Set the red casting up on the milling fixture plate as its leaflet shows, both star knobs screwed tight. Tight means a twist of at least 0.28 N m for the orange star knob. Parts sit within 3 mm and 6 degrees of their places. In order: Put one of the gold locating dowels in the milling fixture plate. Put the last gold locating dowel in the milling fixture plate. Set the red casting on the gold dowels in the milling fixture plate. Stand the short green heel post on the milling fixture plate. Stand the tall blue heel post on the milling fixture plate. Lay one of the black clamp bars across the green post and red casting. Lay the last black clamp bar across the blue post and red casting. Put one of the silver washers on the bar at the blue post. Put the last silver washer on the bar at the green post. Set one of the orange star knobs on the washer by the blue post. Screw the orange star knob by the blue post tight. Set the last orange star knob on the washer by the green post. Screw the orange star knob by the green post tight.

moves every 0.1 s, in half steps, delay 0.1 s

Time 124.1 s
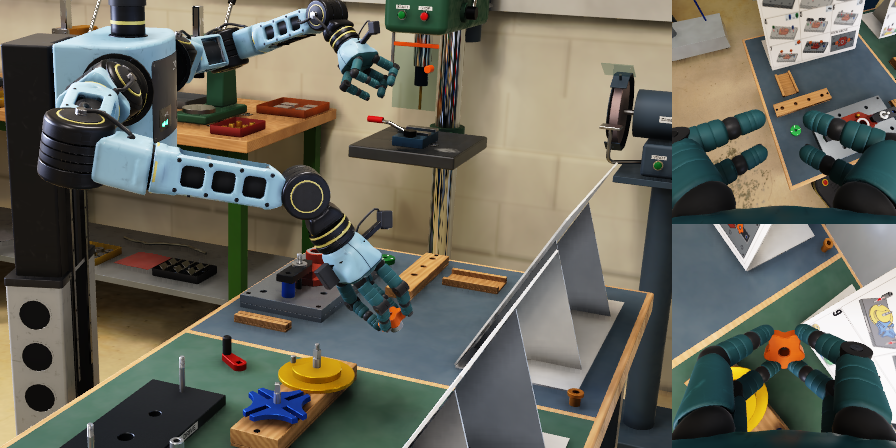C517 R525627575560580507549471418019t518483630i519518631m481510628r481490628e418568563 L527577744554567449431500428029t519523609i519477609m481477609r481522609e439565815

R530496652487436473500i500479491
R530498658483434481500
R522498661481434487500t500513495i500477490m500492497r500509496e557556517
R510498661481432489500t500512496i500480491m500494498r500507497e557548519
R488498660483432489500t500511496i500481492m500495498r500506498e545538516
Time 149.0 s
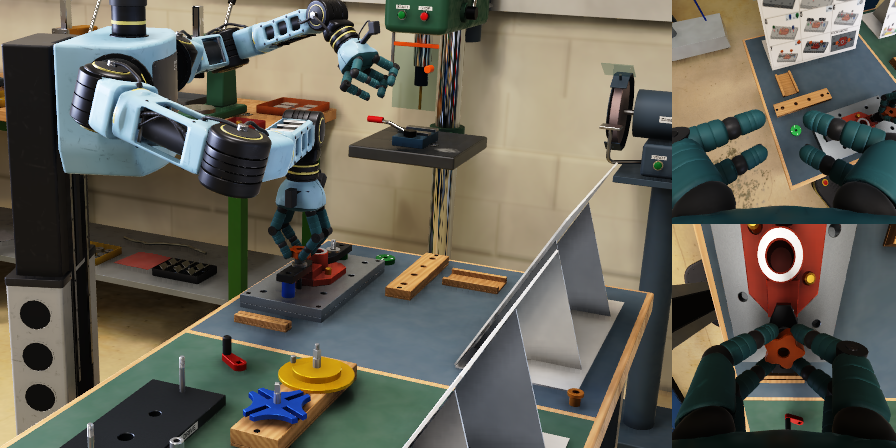C517 R489635666500600500587500451010t520488629i519514630m481514630r481484630e466578593 L527577744554567449431500428029t519523609i519477609m481477609r481522609e439565815

R496498500500654500500
R498498500502654500500i500479489m500479489r500523489
R498498500500654500500t498511495i500479490m500479490
R498498500500652498500t498510496i500480491m500480491r500522490
R498498502500652498500t499504499i500483492m500482492r500520491
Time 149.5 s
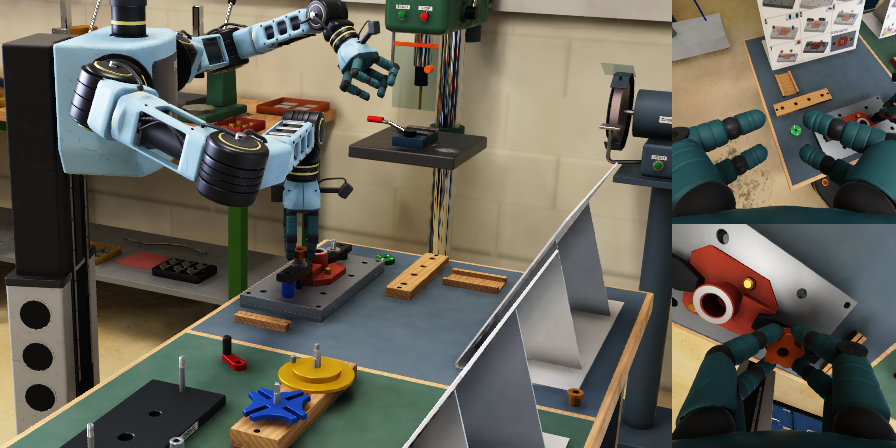C517 R489635666499600500501500400004t520493627i519513630m481513630r481484630e466581593 L527577744554567449431500428029t519523609i519477609m481477609r481522609e439565815

R498498502500654498500t499500501i500487494m500486494r500517493
R500498502500654500500t499497501i500490496m500490496r500513495
R500498502500654500500t499495502i500494498m500494498r500510497e498514504
R500498502500654500500t499493503i500497499m500496499r500507498
R500498500500654500500t499493503i500498499m500498499r500505498
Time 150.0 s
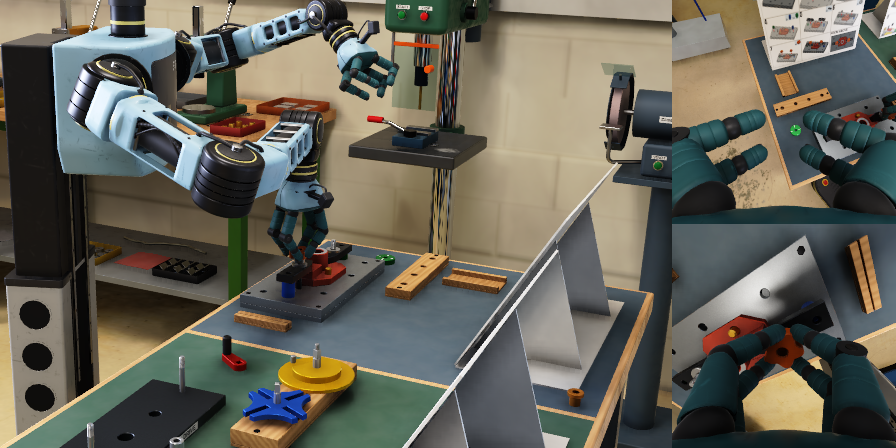C517 R489635666500600500414500449003t520494627i519514630m481514630r481483631e464585593 L527577744554567449431500428029t519523609i519477609m481477609r481522609e439565815

R502500500500654500500t499492503i500499499m500499499r500504499
R502500500500652500500i500500499m500500499r500503499
R502500498500652500500t499493502i500501500
R500500498500652500500t499496501i500497499m500496499r500506498
R500500496500654500500t499500500i500492497m500491497r500510496
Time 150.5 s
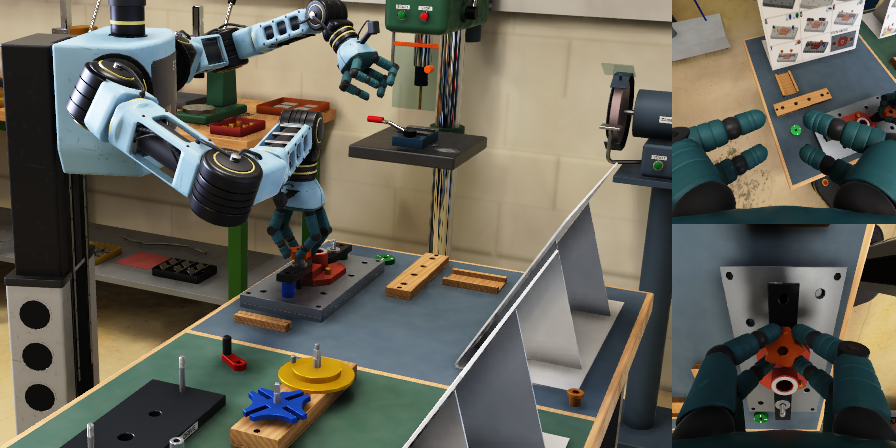C517 R489635666500600500412500548009t520490629i519515630m481516630r481483631e463589595 L527577744554567448431500428029t519523609i519477609m481477609r481522609e439565815

R500500496500630500500t499499500i500494498m500493498r500508497
R498500496500586500500t499492502i500502500m500502500r500500499
Rt499484502i500511501m500511501r500491500
Rt499482502i500514501m500514501r500488500
Rt499481502i500513501r500487501
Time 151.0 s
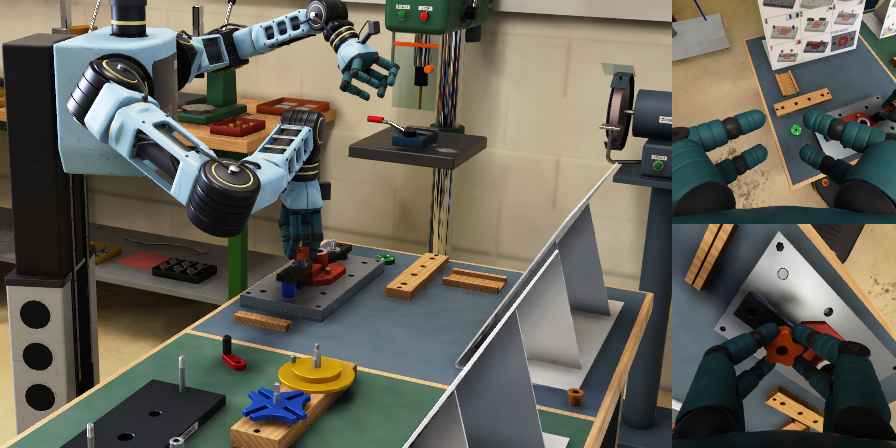C517 R489635667500600500472500596013t520487629i519516630m481517630r481483630e462593596 L527577744554567448431500428029t519523609i519477609m481477609r481522609e439565815

Rt499486502i500507501r500487501
Rt499496500r500494500
Rt499501500i500501500r500499500
Rt499503500r500502500
hold
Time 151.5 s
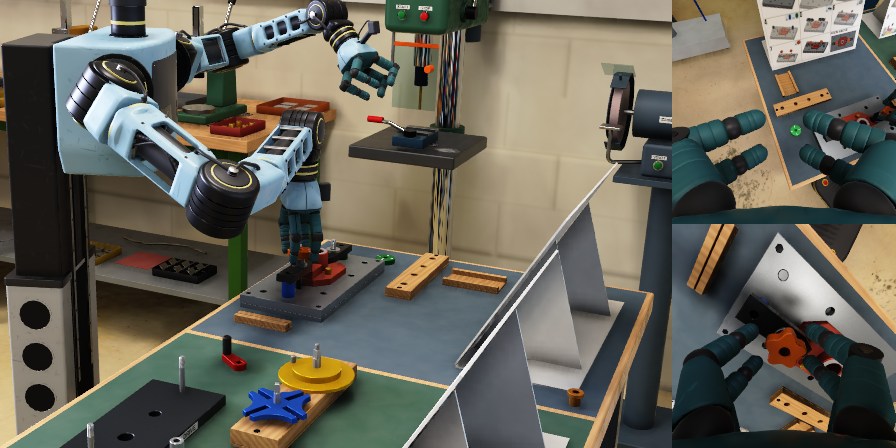C517 R489635666500600500473500596043t519469631i519528631m481528631r481469631e462593596 L527577744554567449431500428029t519523609i519477609m481477609r481522609e439565815

R498498498500476500500
R498498498500432500500t500501500
R498498500500388500500
R500498500500362500500
R498500500500352500500
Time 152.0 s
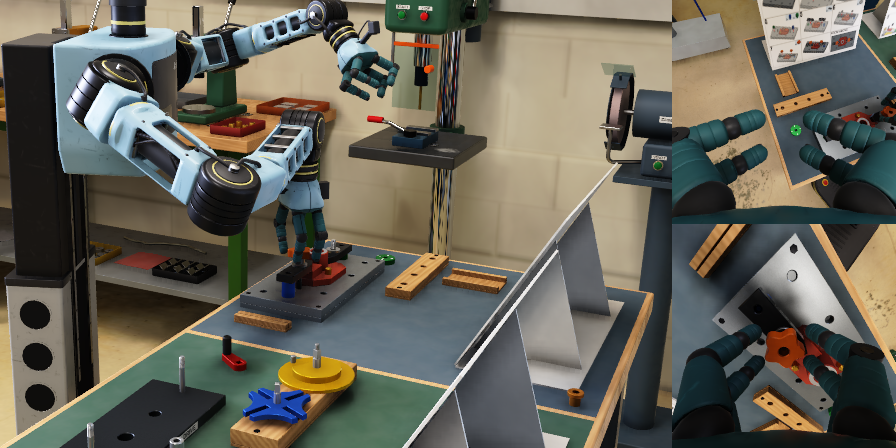C517 R489635666500600500448500585041t518471631i519528631m481528631r481471631e463591595 L527577744554567449431500428029t519523609i519477609m481477609r481522609e439565815

R498498498500350500500
R498500498500348500500
R498498498500348500500
R498498498500348500500
R498500498500348500500
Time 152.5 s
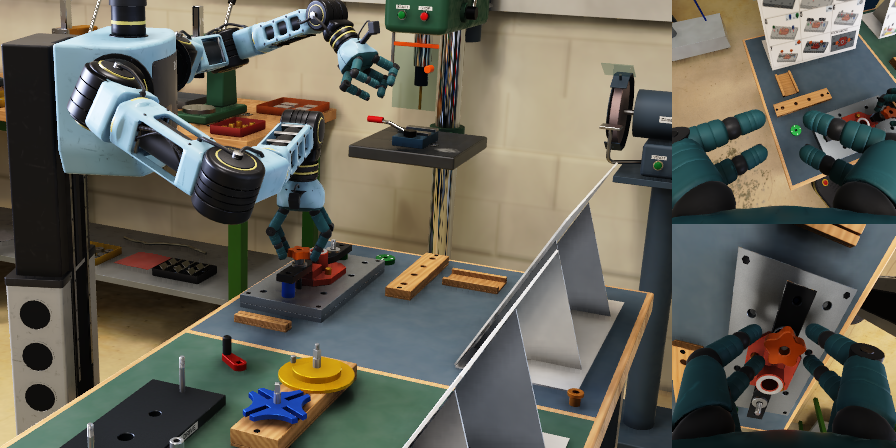C517 R489635666500600500400500500041t518471631i519528631m481528631r481471631e464587594 L527577744554567449431500428029t519523609i519477609m481477609r481522609e439565815

R498498498500348500500
R496500500500348500500
R498498498500348500500
R498500498500348500500
R498498498500348500500
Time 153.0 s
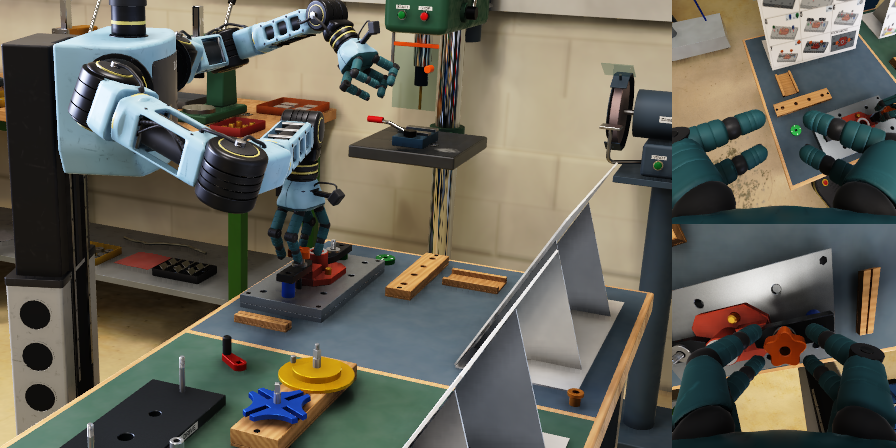C517 R489635666500600500449500414041t518471631i519528631m481528631r481471631e465583594 L527577744554567449431500428029t519523609i519477609m481477609r481522609e439565815

R498500498500348500500
R498498498500348500500
R498500498500348500500
R498498498500348500500
R498498500500348500500
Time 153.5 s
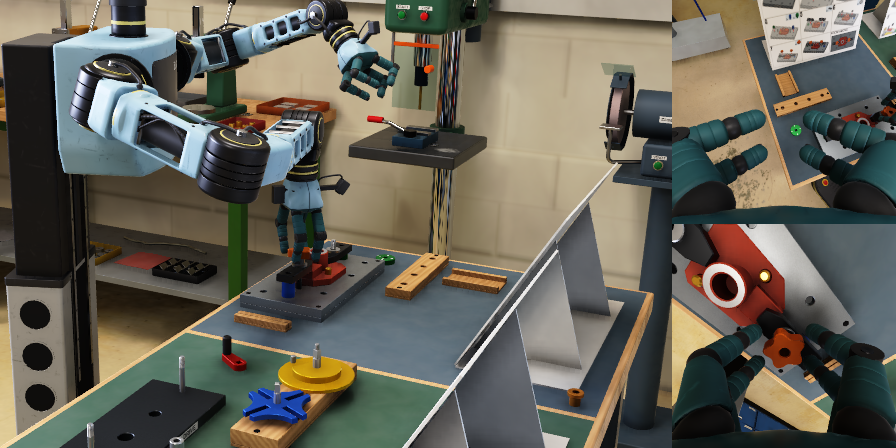C517 R489635666500600500549499413041t518471631i519528631m481528631r481471631e466579593 L527577744554567449431500428029t519523609i519477609m481477609r481522609e439565815

R498498500500348500500
R498498498500348500500e506478502
R498500498500348500500
R498500498500348500500
R496500498498348502500t500512500i500488500m500488500r500512500
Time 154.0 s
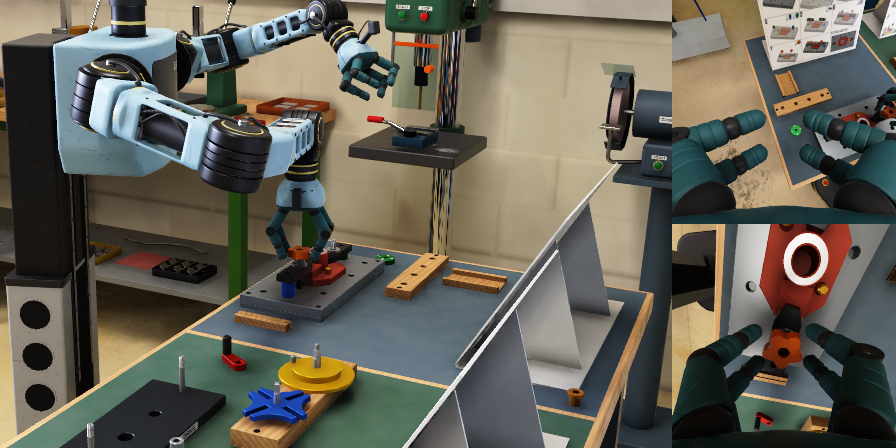C517 R489635666501600500600499498041t518471631i519528631m481528631r481471631e467575593 L527577744554567449431500428029t519523609i519477609m481477609r481522609e439565815

R498498498498348500500
R498498500498372500500t500511500i500489500m500488500r500512500
R498500500500418500500t500506498i500490497m500490497r500511497
R500500498500486500500t500520492i500472487m500472487r500531486
R502500498500556500500t500528484i500461475m500462475r500542473
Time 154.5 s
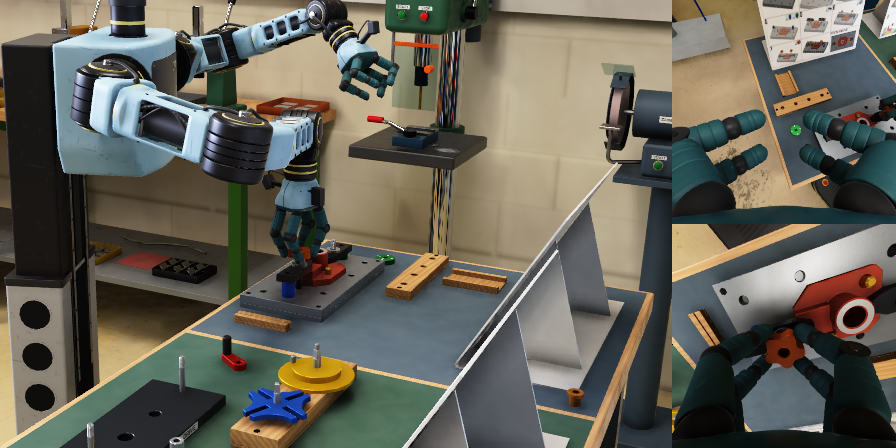C517 R489635666501600500562500579018t519482631i519517631m481517631r481480632e468573593 L527577744554567449431500428029t519523609i519477609m481477609r481522609e439565815

R500498498500608500500t500525487i500466479m500466479r500537477
R500498498500638500500t499516492i500471484m500471484r500533482
R496496496502648500500t498505498i500478489m500480489r500526487
R496496496502652498500t498502500i500483492m500485493r500521491
R496498498502652498500t498499501i500488495m500489495r500517493
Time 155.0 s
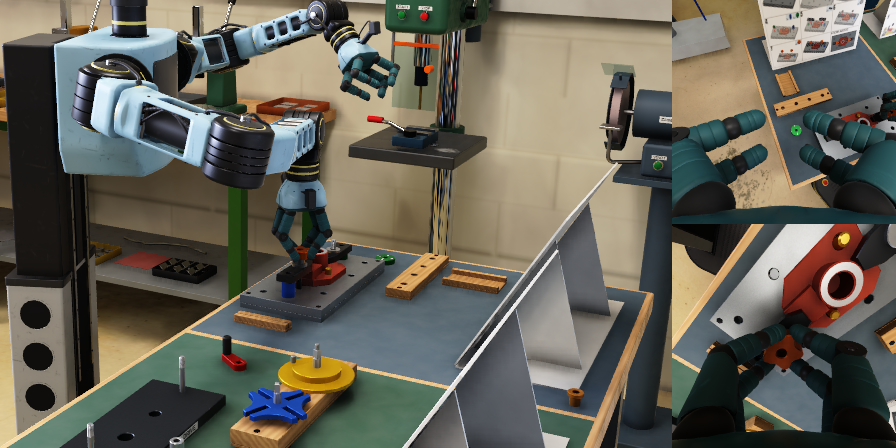C517 R490635666500600499596500529002t520494626i519512630m481512629r481483631e468575593 L528577744554567448431500428029t519523609i519477609m481477609r481522609e439565815

R494498498500652498500t498497501i500491496m500492497r500514495
R494498500502652500500t499496502i500494498m500495498r500510497
R494498500502652500500t499494503i500497499m500497499r500508498e498510502
R494498500502652500500t499494503i500498499m500498499r500507498
R496498502500652498500t498493502i500499499m500499499r500505498
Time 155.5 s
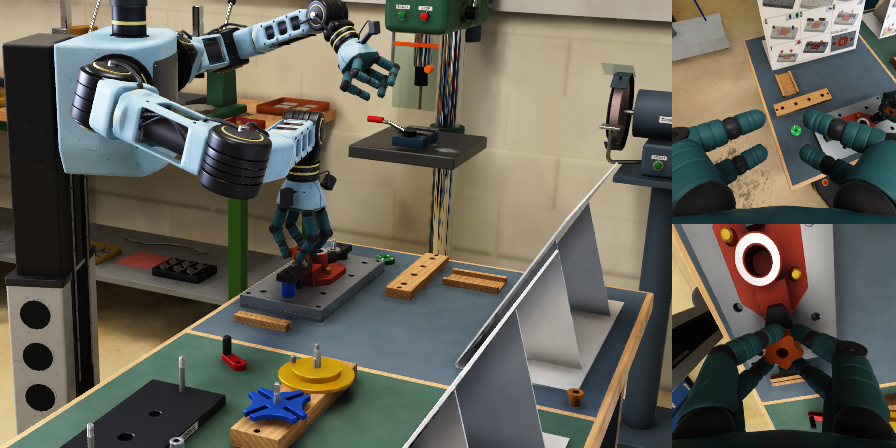C517 R490635666500600500574500432005t520493628i519514630m481514630r481482631e467578593 L528577744554567449431500428029t519523609i519477609m481477609r481522609e439565815

R496500502500652498500i500500499m500500499r500504499
R496500504500652498500t498493502i500501500m500501500
R496500504500652500500i500499500m500499500
R498500504500652500500t499497501i500494498m500494498r500509497
R500500502500652500500t499501500i500489496m500488496r500513495
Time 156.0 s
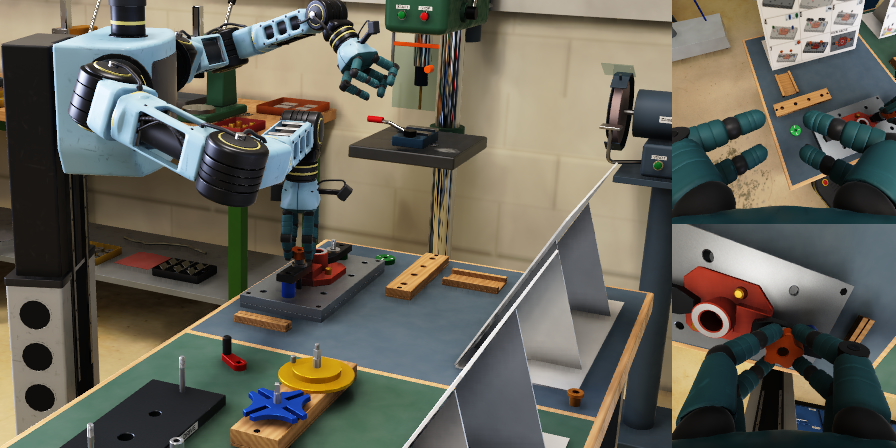C517 R489635666500600500479500402008t520491628i519515630m481516630r481483631e466581593 L527577744554567449431500428029t519523609i519477609m481477609r481522609e439565815

R500500502500652498500i500488496r500513495
R500498502500652498500i500489496r500512495
R500498502500654498500t498499500i500491497m500492497r500510496
R502498500502654500500t498497501i500494498m500495498r500508497
R502500500502654500500t498496501i500497499m500497499r500505498
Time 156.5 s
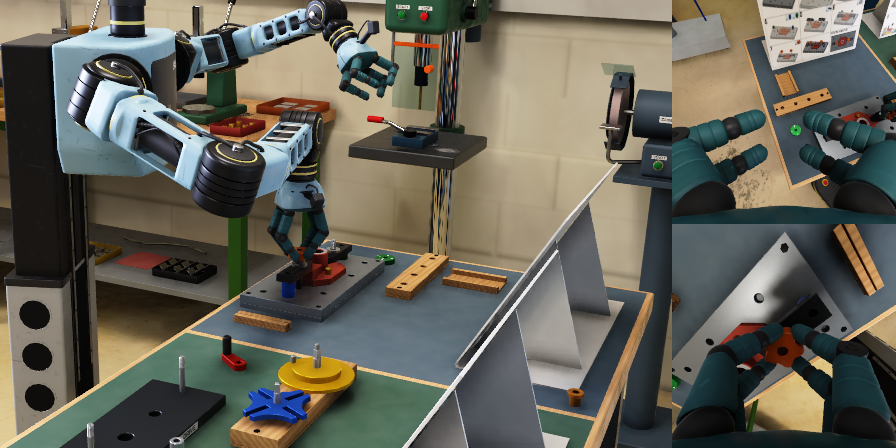C517 R489635666500600500405500468006t520492628i519514630m481514630r481484631e465585594 L527577744554567449431500428029t519523609i519477609m481477609r481522609e439565815

R502498500500652498500t498495502i500498499m500498499r500504498
R502500500500652498500
R502500498500652498500t499497501i500495498m500495498r500507497
R502500498500652500500t498499501i500493498m500493498r500509497
R500500498500628500500t499497501i500495499m500495499r500507498
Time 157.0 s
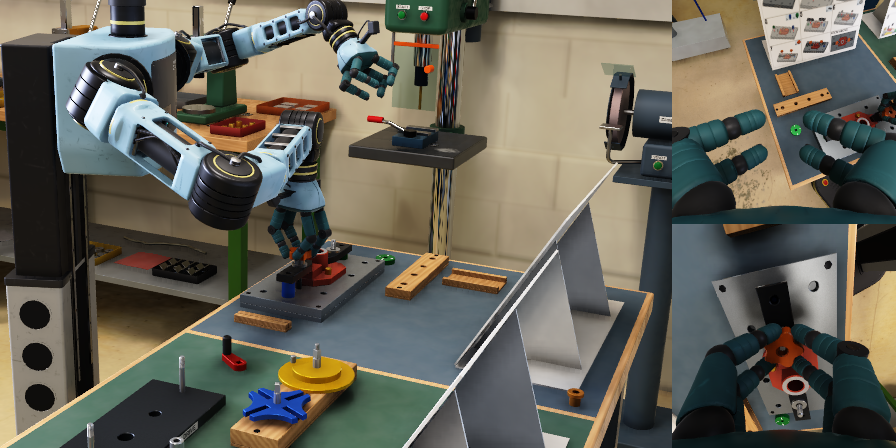C517 R489635666500600500424501565008t520490628i519514630m481515630r481484631e463590595 L527577744554567449431500428029t519523609i519477609m481477609r481522609e439565815

R500498496500584500500t499491502i500503500m500503500r500499499e498508502
Rt499484502i500512501m500511501r500491500
Rt499482502i500514501m500514501r500488500
Rt499481502i500512501r500487500
R498498492t498483502r500486500
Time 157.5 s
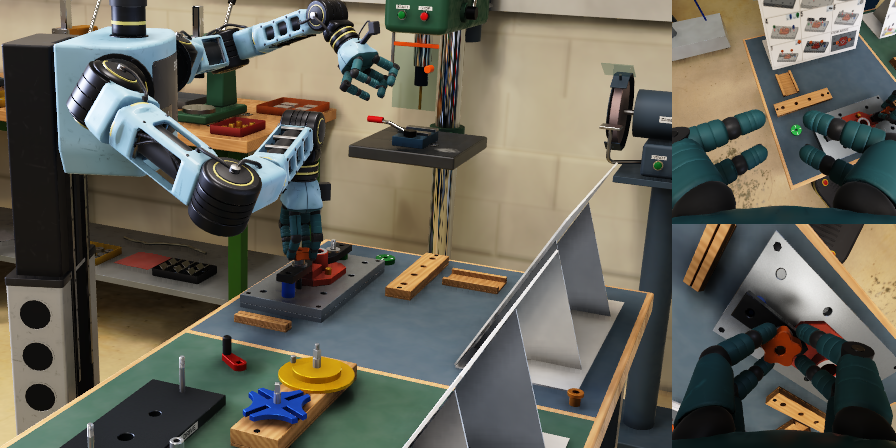C517 R489636667500600500472500596023t520483629i519522631m481522631r481481630e463592596 L527577745554567448431500428029t519523609i519477609m481477609r481522609e439565815

Rt498493501r500493500
Rt499500500r500499500
Rt500503500
Rt500503500r500502500
R498500500t500502500
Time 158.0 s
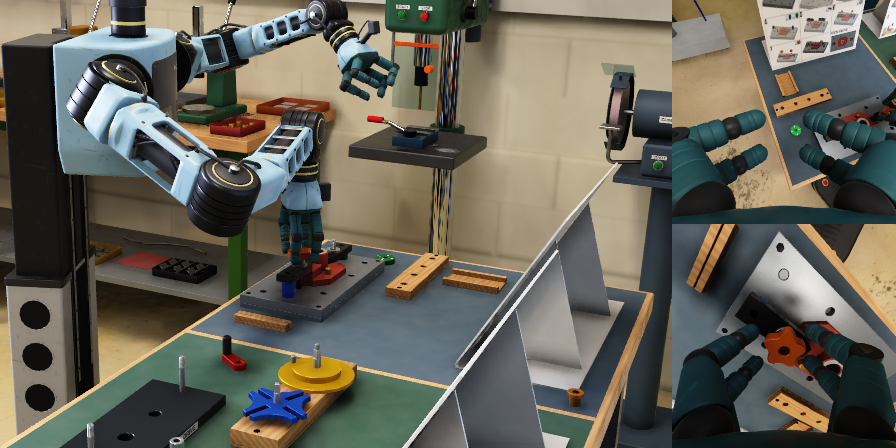C517 R489635666500600499472501596043t518469631i519528631m481528631r481470631e463592596 L527577744554567448431500428029t519523609i519477609m481477609r481522609e439565815

R498500500
hold
hold
hold
R498498498500454500500
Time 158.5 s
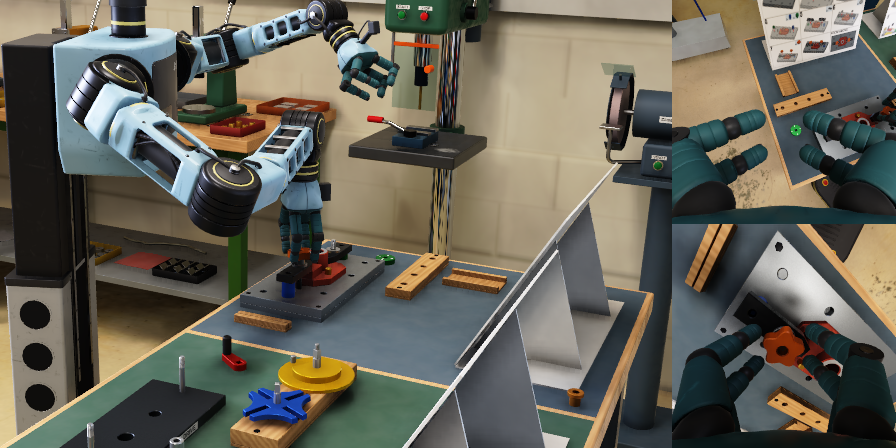C517 R489635666500600499472501596041t518471631i519528631m481528631r481471631e463592596 L527577744554567449431500428029t519523609i519477609m481477609r481522609e439565815

R498498498500408500500
R498498498500370500500
R496500498500354500500
R496500498500350500500
R498498498500348500500
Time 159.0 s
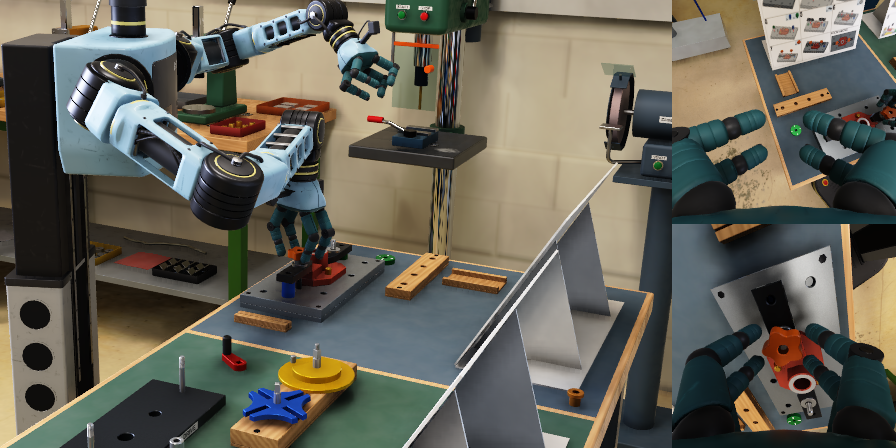C517 R489635667500600500418500557041t518471631i519528631m481528631r481471631e464589595 L527577744554567449431500428029t519523609i519477609m481477609r481522609e439565815

R498498498500348500500
R498498498500346500500
R498500498500346500500
R498498498500346500500
R498500498500348500500
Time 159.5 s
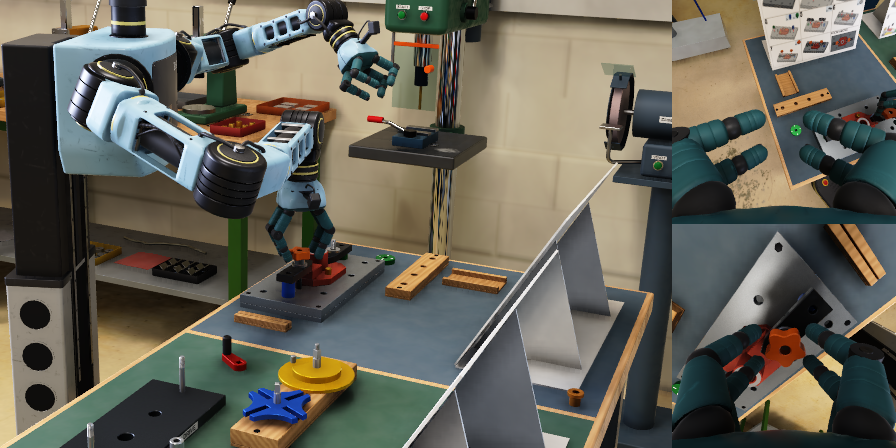C517 R489635666500600500409500458041t518471631i519528631m481528631r481471631e465585594 L527577744554567449431500428029t519523609i519477609m481477609r481522609e439565815

R498498498500348500500
R498500500500348500500
R498498498500348500500
R496500498500348500500
R498498498500348500500
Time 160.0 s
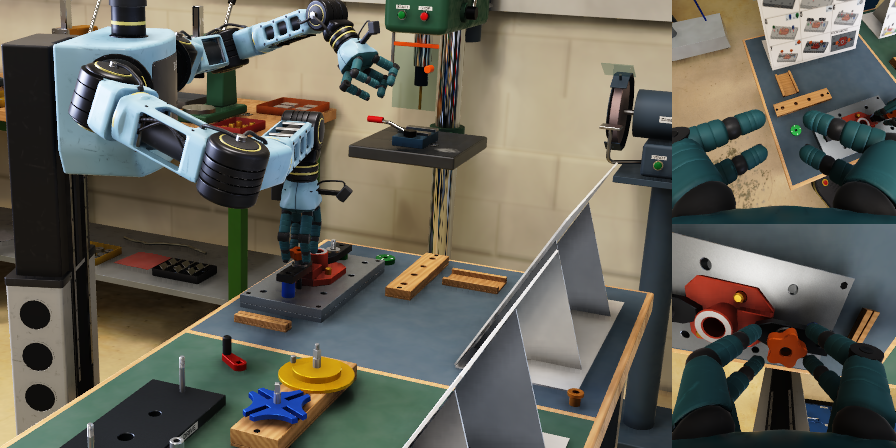C517 R489635666500600500491500400041t518471631i519528631m481528631r481471631e466581594 L527577744554567449431500428029t519523609i519477609m481477609r481522609e439565815

R498500498500348500500
R498498498500346500500t500506500i500494500m500494500r500505500
R498498500500346500500t500512500i500488500m500488500r500511500
R498498498500354500500t500512500i500488500m500488500r500511500
R498498498500394500500t500512500i500488500m500488500r500511500
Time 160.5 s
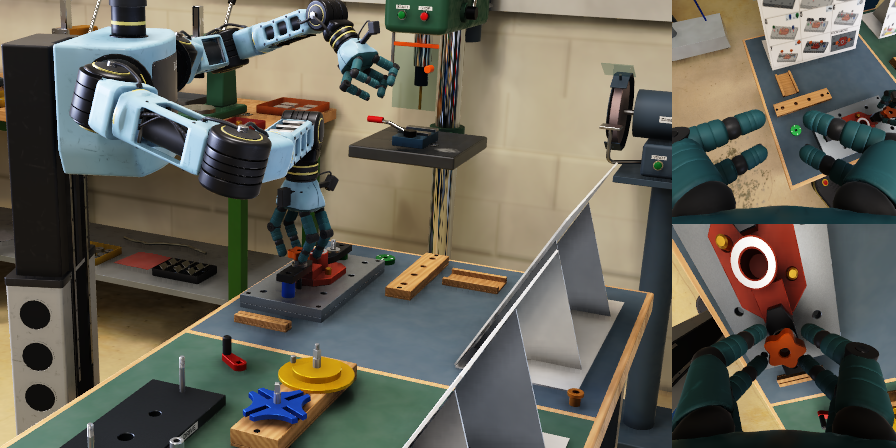C517 R489635666500600500582500442027t518479631i519522631m481522631r481477631e467578593 L527577744554567449431500428029t519523609i519477609m481477609r481522609e439565815

R498500498500440500500t500505500i500495500m500495500r500499500
R498500498500476500500t500505500i500499500m500495500
Rt500511495i500482492m500483492r500518493
Rt500522488i500466480m500468481r500535482
Rt499530481i500457468m500458469r500544471
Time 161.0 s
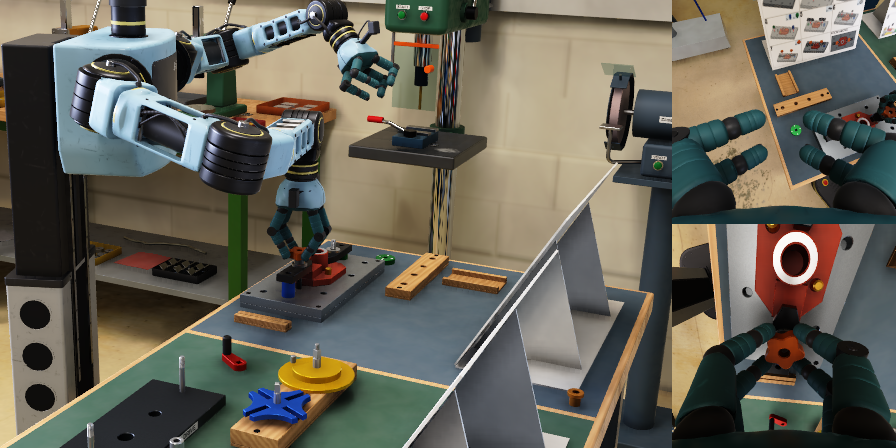C517 R489635667500600500597500475012t519487631i519515631m481514631r481481630e467577593 L527577744554567449431500428029t519523609i519477609m481477609r481522609e439565815

R496498498500524500500t499524485i500460470m500461471r500542472
R494498500500570500500t499514491i500462471m500463472e500500500
R492496500500600500500t498512493i500462472m500466474r500538474
R492496502500606500500i500463473r500537475
R492496502502594500500m500467475
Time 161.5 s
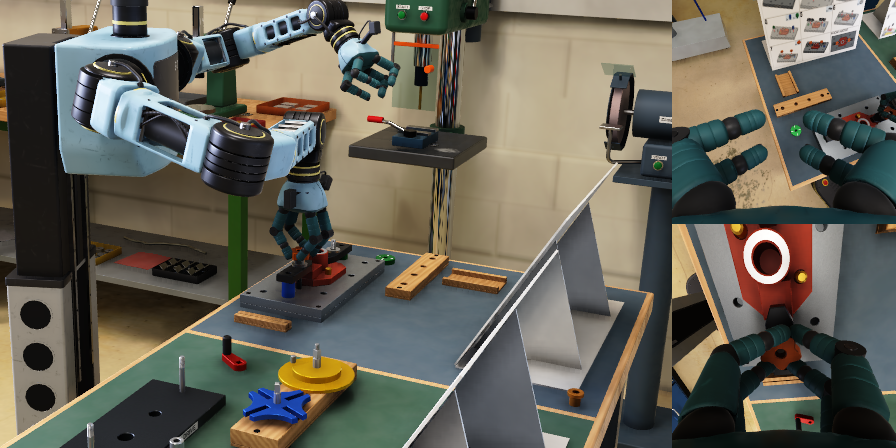C517 R490636666500600499583500444000t520498624i519512630m481509629r481485629e467577593 L528577744554567449431500428029t519523609i519477609m481477609r481522609e439565815

R492496504502584498500
R492496504500580498500
R492496506500578500500
R494496506500578500500
R494496506502578500500
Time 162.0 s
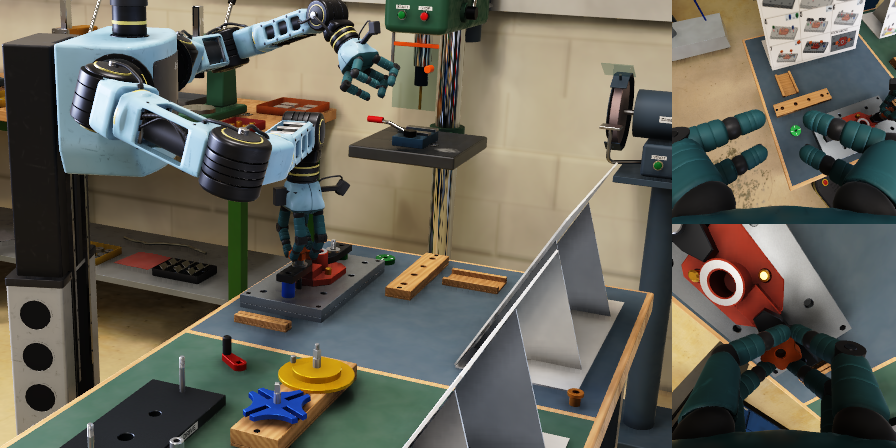C517 R490636665500600499540499408000t520498624i519512630m481509629r481485629e466578593 L528577743554567449431500428029t519523609i519477609m481477609r481522609e439565815

R494496506502578500500t498512493i500464474r500536476
R494496508502578500500
R496496508500578500500
R496496508500578498500
R496496508500572498500
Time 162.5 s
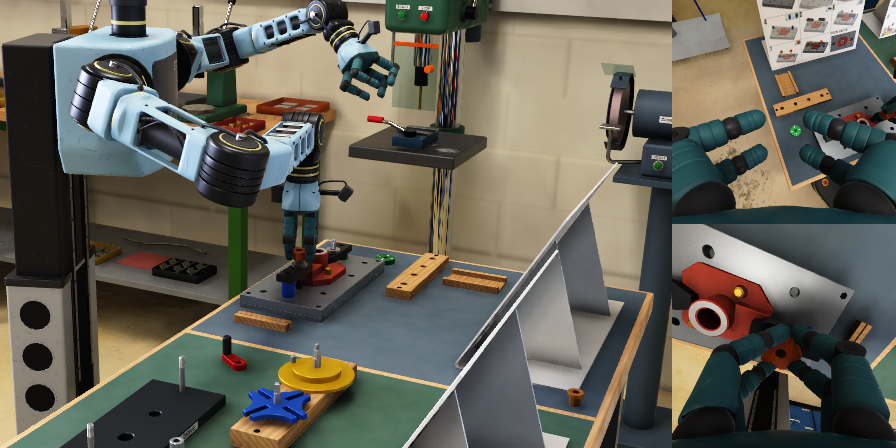C517 R489636665500600499490499401000t520498625i519512630m481509629r481486629e466580593 L527577743554567449431500428029t519523609i519477609m481477609r481522609e439565815

R498496508502556498500
R498496508502544500500t498512493i500464475m500467476r500535477
R498496508502534500500
R498498502500498500500
hold
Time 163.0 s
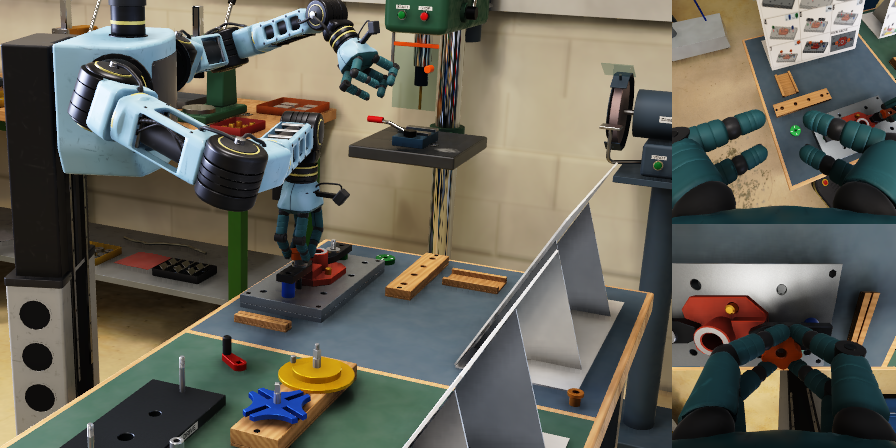C517 R489636665500600499459500409000t521498625i519512630m481510629r481486629e465582593 L527577743554567449431500428029t519523609i519477609m481477609r481522609e439565815

hold
hold
hold
R498498504500514500500t498510494i500465476m500468477r500534478
R498498504500526498500i500466477m500469478
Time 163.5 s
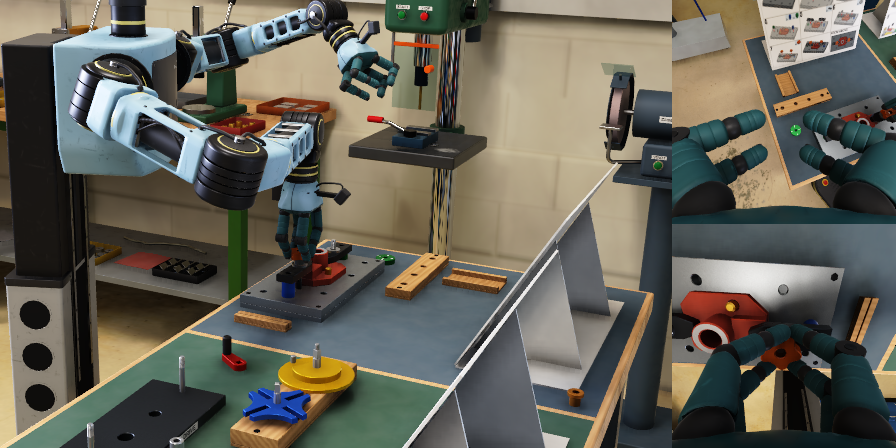C517 R489636665500600499465499406000t520498625i519512630m481509629r481486630e465582593 L527577744554567449431500428029t519523609i519477609m481477609r481522609e439565815

R498498504500526498500i500466478m500470479r500533480
Rt498510494i500467478r500532480
Ri500467477m500469478r500533479
hold
R500498504500506500500
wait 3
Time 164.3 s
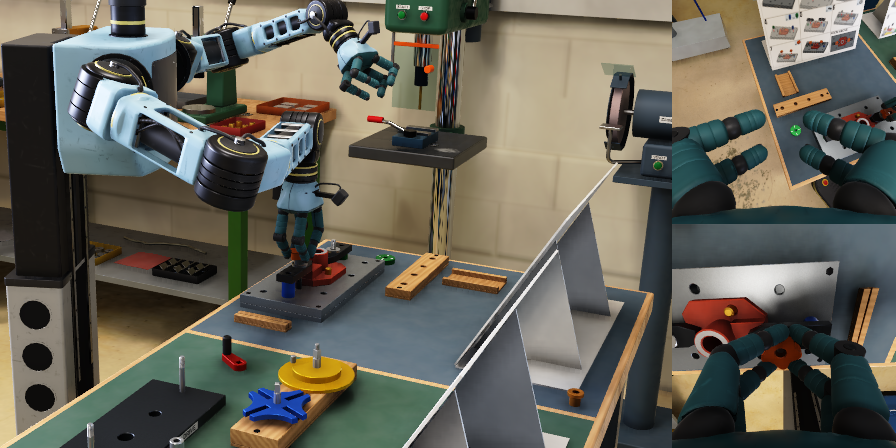C517 R489636665500600499456499410000t521497625i519512630m481510629r481486629e465582593 L527577744554567449431500428029t519523609i519477609m481477609r481522609e439565815

R498500502500500500500
hold
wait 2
R498498502500502498500t499509495i500468479m500471480r500531481
R498498502502498498500t499498500i500482490m500485491r500518491
R500498504502492498500t499483505i500505500m500507500r500497500
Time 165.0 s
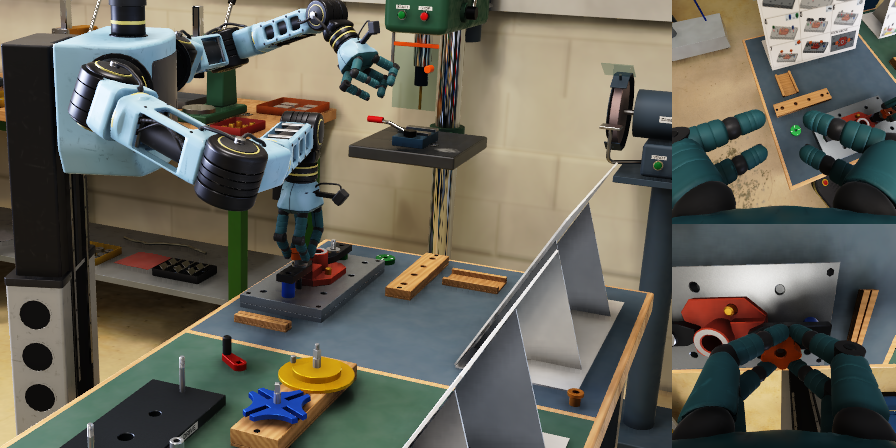C517 R489636665500600499458499409000t521497625i519512630m481509629r481486629e465582593 L527577744554567449431500428029t519523609i519477609m481477609r481522609e439565815

R500498504500490500500t499475506i500516502m500519502r500486502
R500500504500490500500t499472506i500518501m500521502r500485501
Rt498469506i500516501r500485501
Rt498468505i500507500m500507501r500486501
Rt498467504
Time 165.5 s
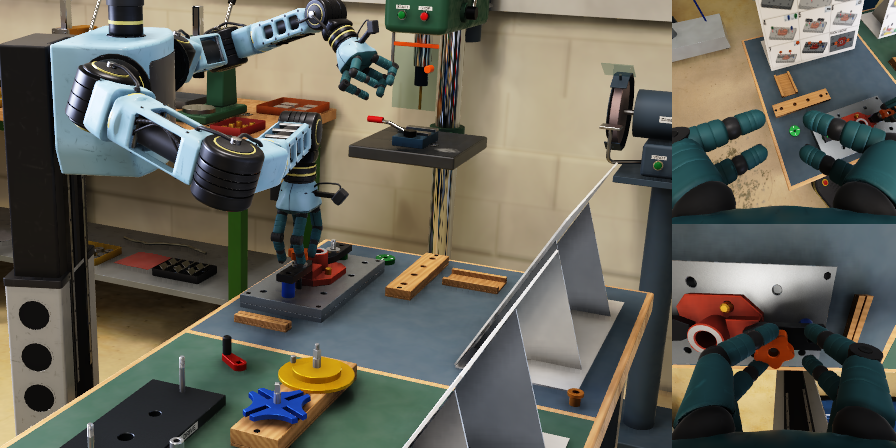C517 R488635663500600499463499407026t521487627i519529631m481529631r481475630e465581593 L527576742554567449431500428029t519523609i519477609m481477609r481522609e439565815

Rt497466503i500499500m500499500r500489500
Rt497467502r500489501
Rt498500500r500499500
Rt500515500r500505500
Rt501518500
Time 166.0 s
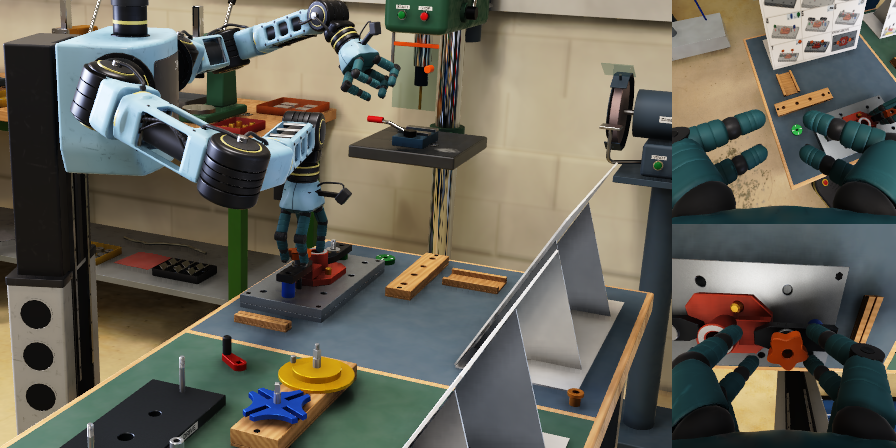C517 R490636667500600499464499407057t518455631i519529631m481529631r481465631e466582594 L528577745554567448431500428029t519523609i519477609m481477609r481522609e439565815

Rt501512500r500505500
R496498496
R496498494
R494498492
hold
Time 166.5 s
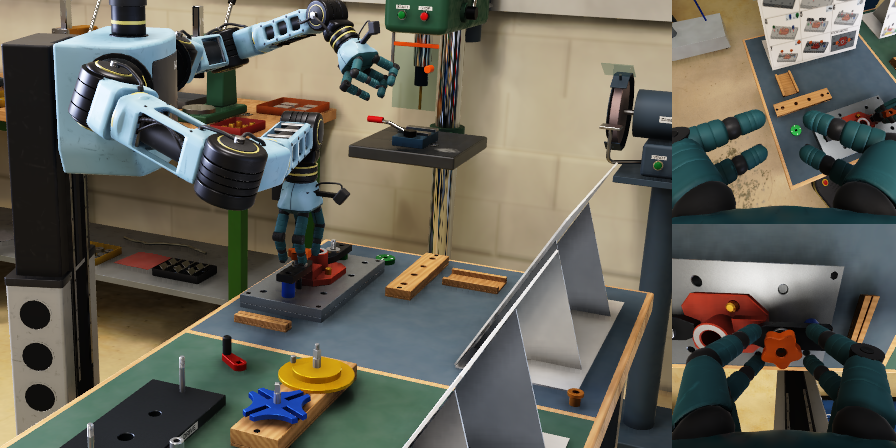C517 R489636665500600499464499407041t519471631i519529631m481529631r481471631e465582593 L527577744554567448431500428029t519523609i519477609m481477609r481522609e439565815

hold
hold
hold
hold
R500470494504500498500
R503442482510500497500t500501500i500499500m500499500r500501500
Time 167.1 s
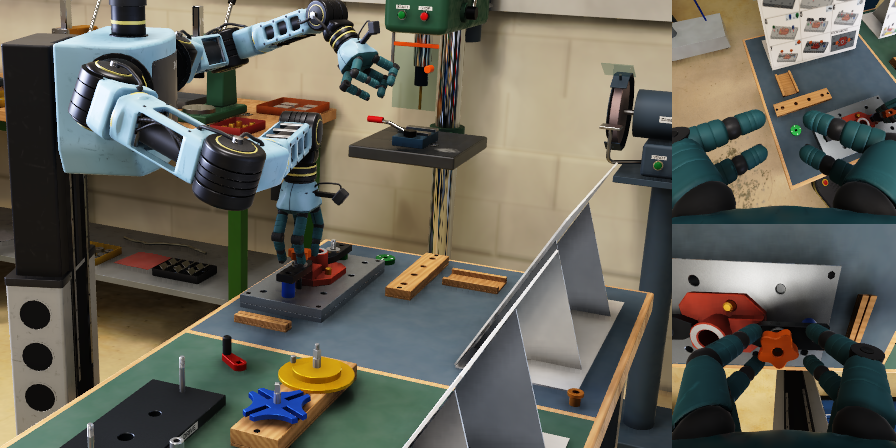C517 R489636665500600499464499407041t519471631i519529631m481529631r481471631e465582592 L527577744554567449431500428029t519523609i519477609m481477609r481522609e439565815

R517428443525498489500t500505499i500493499m500492499r500508499
R531438397539496480500t500501500i500499500m500499500r500501500
R543460360546496468500
R548480340546496460500r500498500
R550494334538498452500i500501500
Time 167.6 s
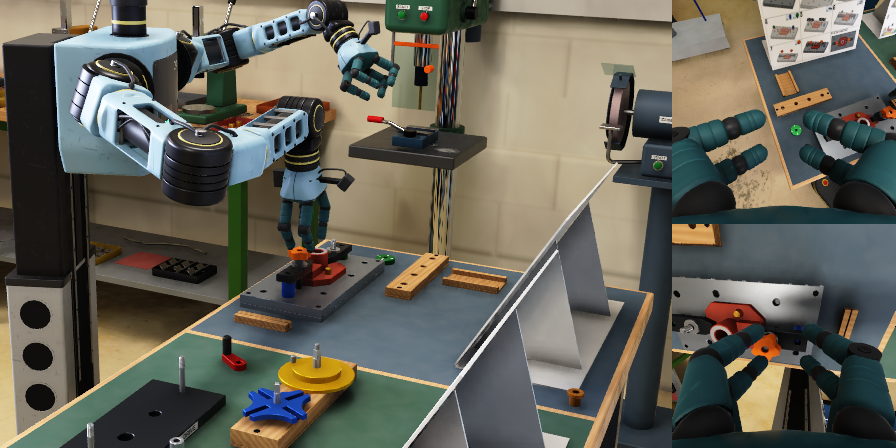C517 R493625653509598517466519408036t519473631i519526631m481526631r481474631e451576577 L527577744554567448431500428029t519523609i519477609m481477609r481522609e439565815

R552498334529498445500
R554500337519502439500
R552500336509504436500
R552500336499508438500
R550500336489510441500
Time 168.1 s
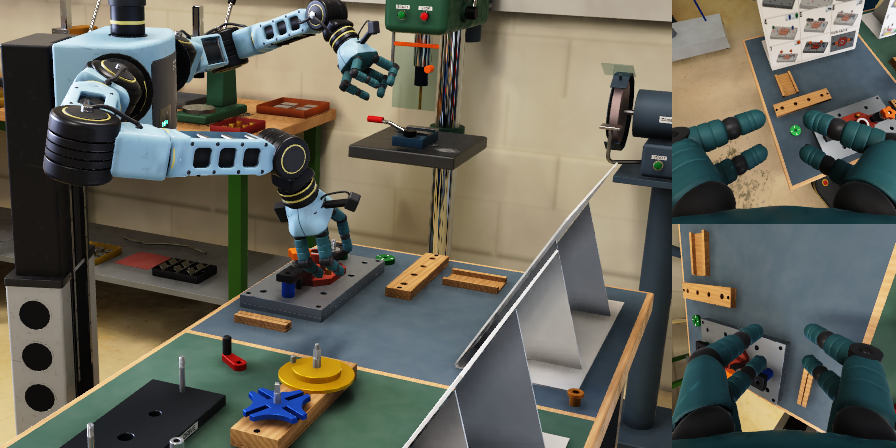C517 R505624622541584537479548415038t519473631i519527631m481527631r481473631e417566563 L527577744554567448431500428029t519523609i519477609m481477609r481522609e439565815

R544502336478512453500
R534502336470512466500
R510502334463512478500
R484502337461512486500e462478506
R450500347462510490500e439468511
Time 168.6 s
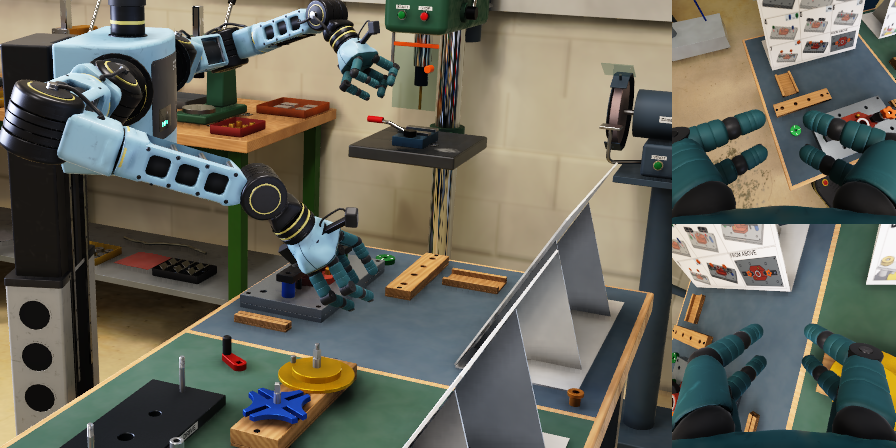C517 R514624589567571523488541410038t519473631i519527631m481527631r481473631e406559563 L527577744554567449431500428029t519523609i519477609m481477609r481522609e439565815

R421500358466510494500e427462516
R394500374468510496500e419454524
R376500388470508498500e412454532
R363500401472508501500
R356500409472508503500
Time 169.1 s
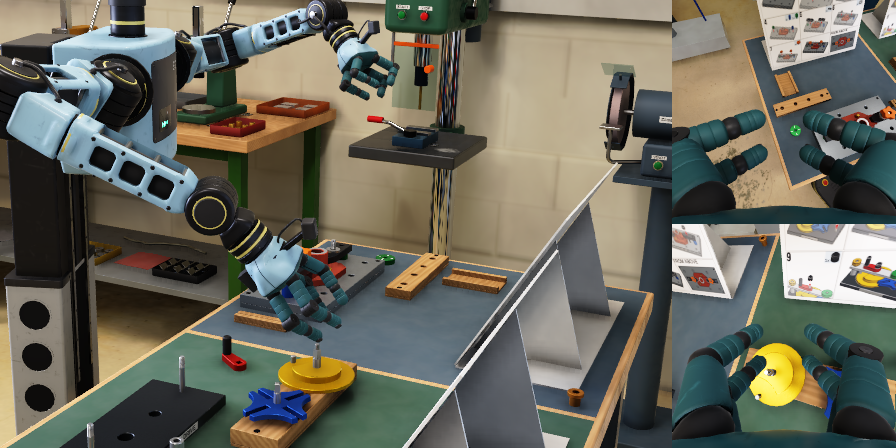C517 R500624561571570502484519403038t519473631i519527631m481527631r481473631e392551567 L527577744554567449431500428029t519523609i519477609m481477609r481522609e439565815

R354502410470508504500
R354502412468508506500
R354502412468508508500
R354500412467510512500
R356500413471510523500
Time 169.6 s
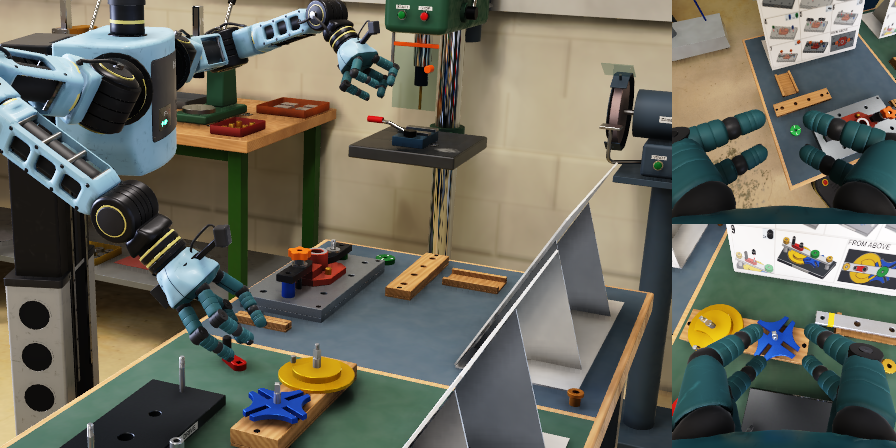C517 R472624542569570483478498402038t519473631i519527631m481527631r481473631e373546577 L527577744554567449431500428029t519523609i519477609m481477609r481522609e439565815

R356500413474510533500e460482544
R356498411484508545500
R358498411491506552500
R358498409501504558500
R358500409509504559500
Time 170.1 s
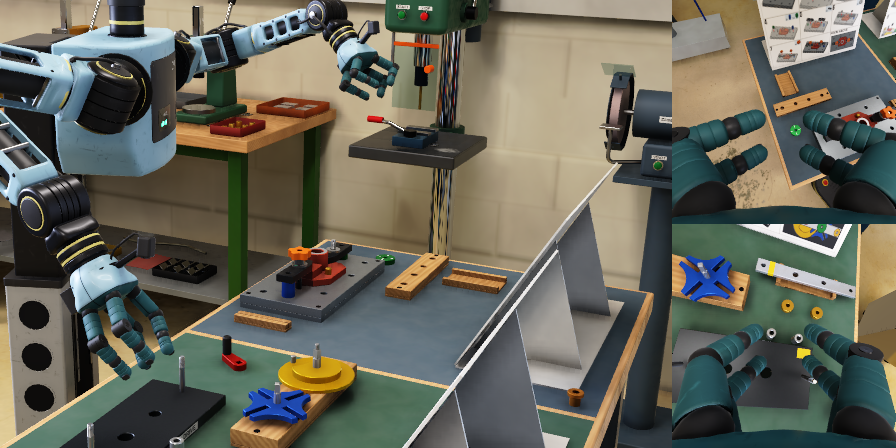C517 R443625524552579468476478405038t519473631i519527631m481527631r481473631e364544585 L527577744554567449431500428029t519523609i519477609m481477609r481522609e439565815

R360510409519502559500
R364524409527500555500
R378556418535498552500
R395584429542496546500
R430594450540496536500
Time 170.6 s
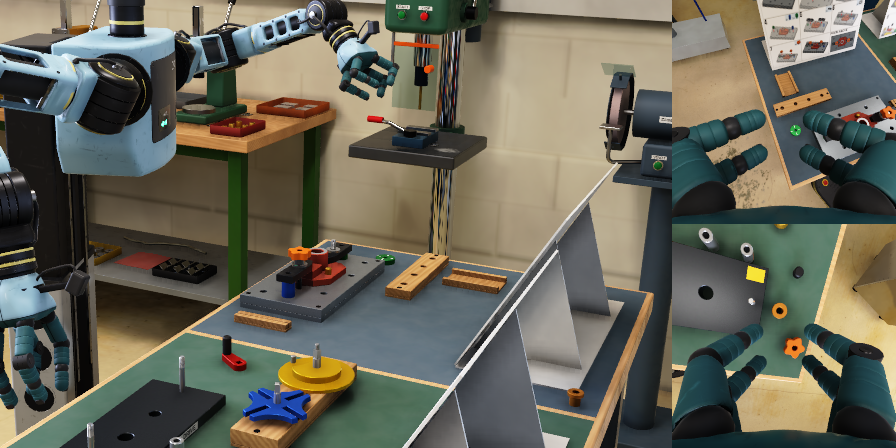C517 R415629506519596479484482403038t519473631i519527631m481527631r481473631e371545579 L527577744554567448431500428029t519523609i519477609m481477609r481522609e439565815

R463588470533496528500
R489558487519498517500
R498530498509498510500
hold
hold
